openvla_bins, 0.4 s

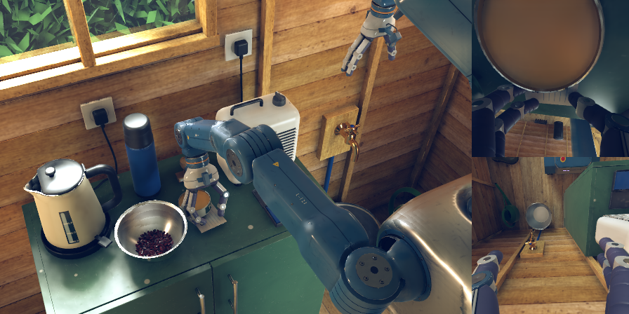R 364 -258 1351, -1 71 71, -90 30 -31, 126, tips 0 -75 146, 12 74 147, -12 74 147. L -71 157 1334, 18 93 31, 87 -29 39, 47, tips 0 33 145, 12 -38 147, -12 -23 145. Camera 1077, 0 -72 -70

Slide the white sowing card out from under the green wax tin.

128 128 128 128 128 128 255 128 128 128 128 128 128 128 128 128 138 138 115 126 128 126 65 128 128 128 128 128 128 128 128 128
